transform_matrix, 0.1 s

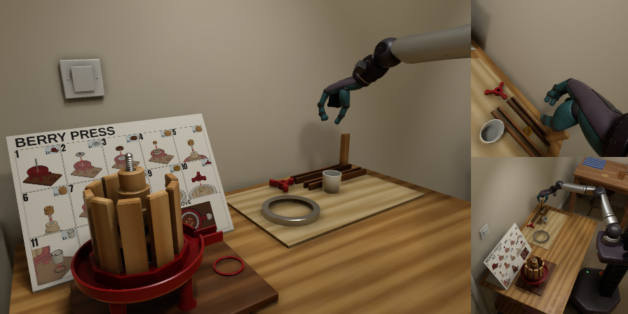R 640 -416 214, 17 0 -99, 99 -1 17, 26, tips 15 26 125, 23 67 125, 6 67 125, -10 40 66, -21 39 60. Base. Camera 187 526 402, 64 -71 -29, -75 -66 -3
matrix: 0.010 0.986 0.167 0.640 1.000 -0.010 0.004 -0.416 0.005 0.167 -0.986 0.214; gripper: 0.026; thumb: 0.015 0.026 0.125; index: 0.023 0.067 0.125; middle: 0.006 0.067 0.125; ring: -0.010 0.040 0.066; little: -0.021 0.039 0.060
base: 0.000 0.000 0.000

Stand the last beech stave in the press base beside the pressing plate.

matrix: 0.158 0.972 0.175 0.644 0.987 -0.156 -0.027 -0.481 0.001 0.177 -0.984 0.200; thumb: 0.015 0.025 0.124
